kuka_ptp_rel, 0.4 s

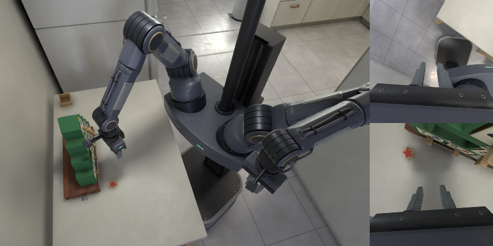R joints -34 49 -37 107 13 34 -5, 444 -155 112, -1 0 -100, 1 -100 0, 35. L joints -46 -31 -42 130 -41 80 18, 236 323 294, 0 0 -100, 0 -100 0, 25. Torso joints 588. Base. Camera 637 374 1012, -45 -40 -80, -73 68 7

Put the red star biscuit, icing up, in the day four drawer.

R: PTP_REL {A1 0.90, A2 10.81, A3 3.62, A4 -13.41, A5 2.06, A6 3.39, A7 4.28}
L: PTP_REL {A1 0.05, A2 -0.10, A3 0.11, A4 0.05, A5 -0.01, A6 0.06, A7 0.03}
